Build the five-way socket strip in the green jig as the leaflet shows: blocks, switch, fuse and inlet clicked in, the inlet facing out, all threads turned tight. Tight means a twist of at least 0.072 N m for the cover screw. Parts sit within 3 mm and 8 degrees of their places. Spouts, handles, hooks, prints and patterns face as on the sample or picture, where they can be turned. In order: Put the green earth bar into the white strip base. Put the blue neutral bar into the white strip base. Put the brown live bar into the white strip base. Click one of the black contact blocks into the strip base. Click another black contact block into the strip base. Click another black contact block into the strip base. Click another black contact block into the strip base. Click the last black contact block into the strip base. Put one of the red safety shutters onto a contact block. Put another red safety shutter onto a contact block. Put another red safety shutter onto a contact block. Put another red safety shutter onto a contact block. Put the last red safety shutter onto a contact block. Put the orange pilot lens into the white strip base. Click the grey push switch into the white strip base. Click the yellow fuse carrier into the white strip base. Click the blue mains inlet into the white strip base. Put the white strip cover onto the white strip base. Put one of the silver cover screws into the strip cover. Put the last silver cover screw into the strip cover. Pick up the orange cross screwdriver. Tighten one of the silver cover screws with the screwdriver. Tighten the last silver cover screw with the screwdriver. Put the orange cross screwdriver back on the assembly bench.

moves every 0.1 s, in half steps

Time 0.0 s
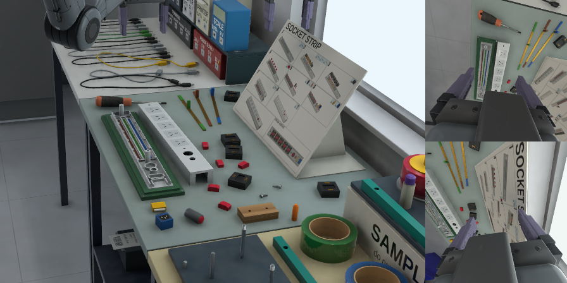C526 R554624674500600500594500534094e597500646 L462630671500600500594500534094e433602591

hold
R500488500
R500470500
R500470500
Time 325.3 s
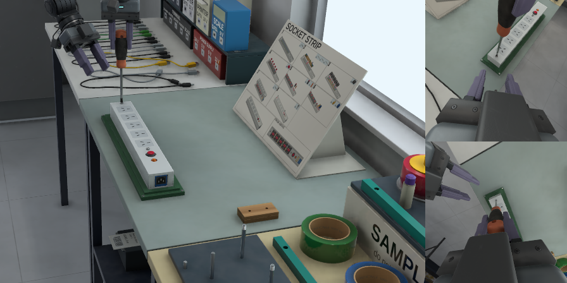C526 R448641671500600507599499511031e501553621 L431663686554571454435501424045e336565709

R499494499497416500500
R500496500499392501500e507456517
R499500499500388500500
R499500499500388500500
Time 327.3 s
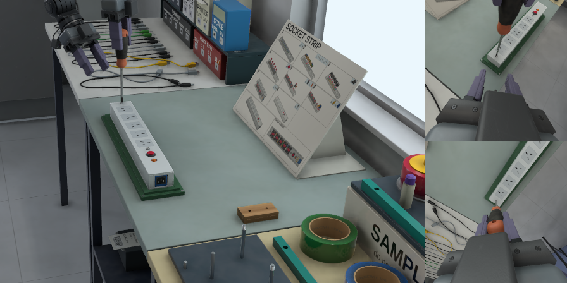C526 R448640671506600497469499405031e494535633 L431663686554571454435501424045e336565709

R499498501500386500500e507500496
R499504501500420500500
R501510501500466500500
R500510500
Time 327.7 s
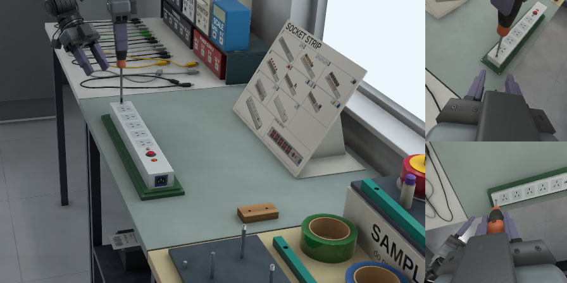C526 R448641671506600501527499404031e494535633 L431663686554571454435501424045e336565709

hold
hold
R500508497500550500500
R500508497500600500500
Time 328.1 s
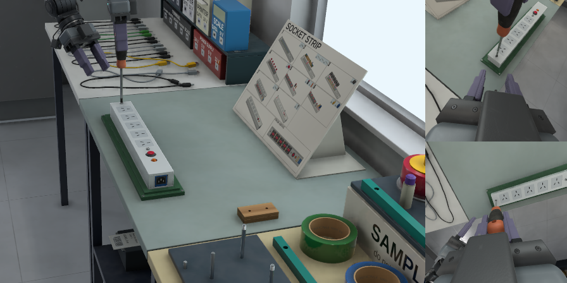C526 R448641671507600500513499401031e494536633 L431663686554571454435501424045e336565709

R502508496500618500500
R502508496501618501500
R502508496500618500500e505526488
R500508497500620500500e502516493
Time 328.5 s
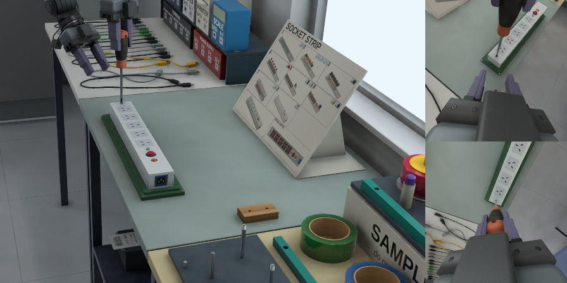C526 R448641671504600495432499427031e495543630 L431663686554571454435501424045e336565709

R499508496500620500500e505510493
R499508496500618500500e507506493
R499508499500618500500e510510491
R499508499499618499500e512514487
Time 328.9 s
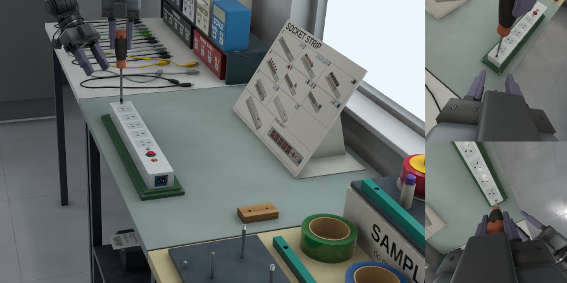C526 R448641671498600493400499507031e497544628 L431663686554571454435501424045e336565709

R499508499499620499500e512518484
R500508497500620500500e515514484
R500508497500618500500e517512483
R499508499500618500500
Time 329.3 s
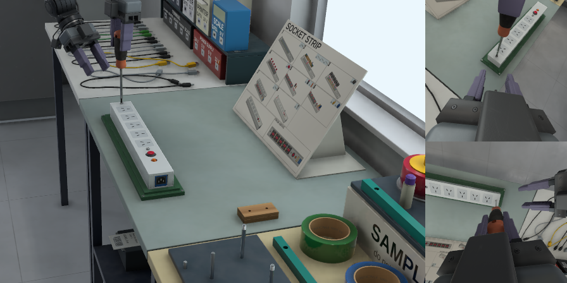C526 R447641671494600497442499582031e500547625 L431663686554571454435501424045e336565709

R499508499499618499500e509520484
R500508500499620501500e507520483
R501508499499620501500e503532479
R501508499500618500500
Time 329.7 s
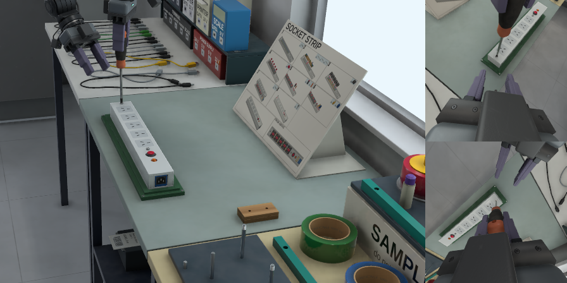C526 R447641671494600503527499596031e502552621 L431663686554571454435501424045e336565709

R501508499499616501500e497524487
R501508499499614501500e495514494
R501508499499614501500e492516497
R501508499500610500500e493508501
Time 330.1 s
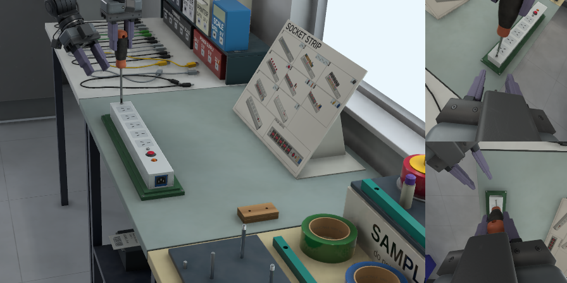C526 R447641672498600506591499542031e501556619 L431663686554571454435501424045e336565709

R501502499500576500500e497496505
R500496497500528500500
R500494497500468500500e507480507
R499496499499414501500
